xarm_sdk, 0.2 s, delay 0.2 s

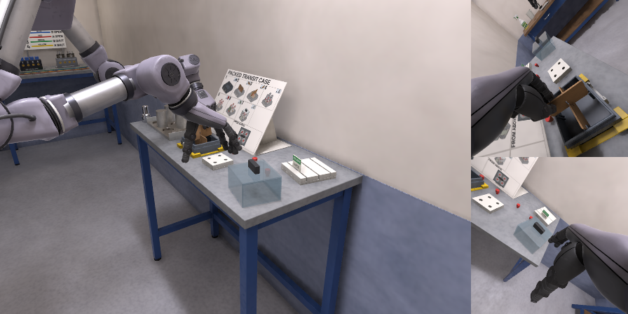R 283 -312 196, 0 0 -100, 100 0 0, 96, tips 15 -12 123, 26 105 124, 5 106 125, -16 106 122, -40 102 103. L 528 159 96, 12 -5 -99, 5 100 -4, 0, tips 15 -40 124, 21 -53 125, 5 -53 125, -12 -43 55, -28 -41 51. Base. Camera -67 -967 501, 50 77 -40, 83 -55 -1
right.set_servo_cartesian([283.4, -311.9, 196.0, -180.0, 0.0, 90.0])
right.set_gripper_position(850)
right.move_thumb(15.0, -12.0, 123.1)
right.move_index(25.9, 105.4, 124.4)
right.move_middle(5.0, 106.3, 125.3)
right.move_ring(-16.1, 106.2, 121.7)
right.move_little(-39.7, 102.0, 103.2)
left.set_servo_cartesian([528.2, 159.1, 95.6, -177.5, 7.2, 177.2])
left.set_gripper_position(0)
left.move_thumb(14.7, -39.6, 123.9)
left.move_index(20.9, -52.7, 125.2)
left.move_middle(5.0, -52.7, 124.8)
left.move_ring(-11.8, -42.9, 55.3)
left.move_little(-27.8, -40.5, 50.7)
base.move(0.0, 0.0, 0.0)

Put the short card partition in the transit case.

right.set_servo_cartesian([283.5, -311.9, 196.0, -180.0, 0.0, 90.0])
left.set_servo_cartesian([524.4, 159.0, 92.4, -178.1, 7.2, 176.7])
left.set_gripper_position(2)
left.move_thumb(16.8, -51.8, 119.9)
left.move_index(19.9, -43.9, 121.6)
left.move_middle(5.0, -47.4, 122.0)
left.move_ring(-11.6, -42.1, 55.8)
left.move_little(-27.6, -40.6, 50.7)
base.move(0.1, -0.2, 0.0)
